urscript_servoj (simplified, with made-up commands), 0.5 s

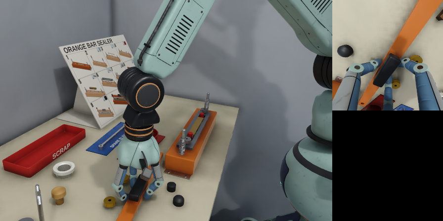R joints -41 37 108 -18 29 43, 331 317 18, 2 -2 -100, 97 24 1, 36, tips 0 -24 148, 22 15 146, -22 16 147. Torso joints 212. Base. Camera 51 748 437, 42 -82 -38, -88 -48 7
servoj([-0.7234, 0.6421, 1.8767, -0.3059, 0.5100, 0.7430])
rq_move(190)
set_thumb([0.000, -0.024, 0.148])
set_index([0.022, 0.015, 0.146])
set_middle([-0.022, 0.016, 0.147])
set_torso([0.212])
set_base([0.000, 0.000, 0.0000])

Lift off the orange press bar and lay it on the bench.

servoj([-0.7312, 0.5877, 1.8896, -0.2871, 0.5507, 0.7195])
rq_move(164)
set_thumb([0.000, -0.034, 0.147])
set_index([0.031, 0.019, 0.146])
set_middle([-0.031, 0.019, 0.147])
